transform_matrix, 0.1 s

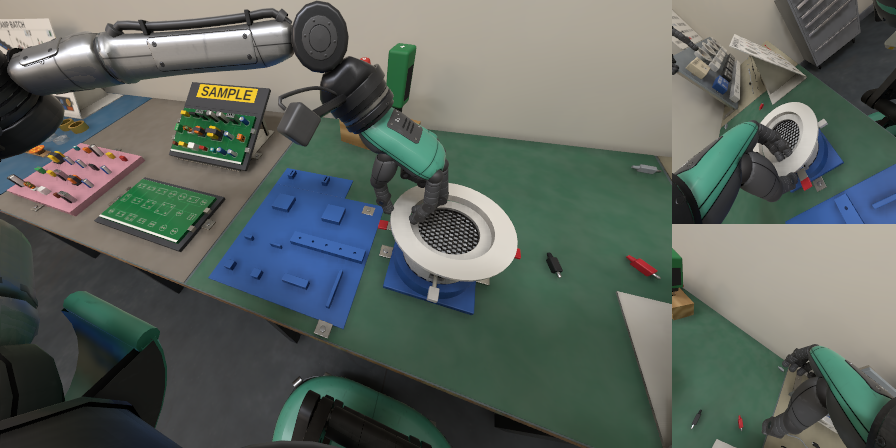R 538 -276 1101, 0 0 -100, 100 0 0, 82, tips 15 -1 125, 21 95 126, 4 95 125, -12 95 122, -27 92 108. L 420 48 908, -2 -1 -100, -2 100 -1, 22, tips 16 -27 124, 24 -63 126, 7 -64 125, -10 -43 56, -22 -42 51. Base. Head 22 40. Camera 185 32 1179, 53 29 -80, 36 -93 -9
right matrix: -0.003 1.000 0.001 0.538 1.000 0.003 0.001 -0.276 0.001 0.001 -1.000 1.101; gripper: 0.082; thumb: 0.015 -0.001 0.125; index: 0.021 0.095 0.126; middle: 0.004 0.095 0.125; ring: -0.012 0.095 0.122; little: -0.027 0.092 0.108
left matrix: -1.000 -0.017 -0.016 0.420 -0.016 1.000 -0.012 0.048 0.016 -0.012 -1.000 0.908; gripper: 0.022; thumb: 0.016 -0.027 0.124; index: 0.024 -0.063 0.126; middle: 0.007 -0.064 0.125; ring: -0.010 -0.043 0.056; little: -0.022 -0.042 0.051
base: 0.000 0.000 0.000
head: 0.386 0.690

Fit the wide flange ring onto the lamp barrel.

right middle: 0.004 0.095 0.126; little: -0.028 0.096 0.106
left matrix: -1.000 -0.017 -0.018 0.420 -0.016 0.999 -0.031 0.049 0.018 -0.031 -0.999 0.905; gripper: 0.007; thumb: 0.018 -0.044 0.120; index: 0.023 -0.054 0.123; middle: 0.006 -0.056 0.122; ring: -0.010 -0.044 0.056; little: -0.021 -0.041 0.051
